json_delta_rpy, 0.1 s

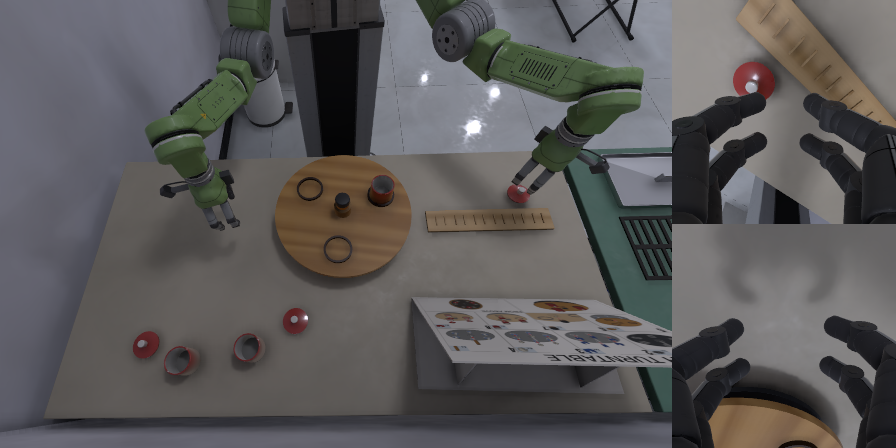R 409 -319 94, 0 0 -100, -98 -19 0, 61, tips 18 -38 146, 18 39 146, -18 38 147, -18 -38 146. L 434 404 121, 0 0 -100, 59 -81 0, 28, tips 19 22 147, 18 -22 147, -18 -22 147, -18 22 147. Base. Camera 803 -78 774, -43 2 -90, 11 99 -3

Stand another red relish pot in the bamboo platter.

{"base": {"forward": 5.9, "left": -27.0, "turn_left": 2.0}}
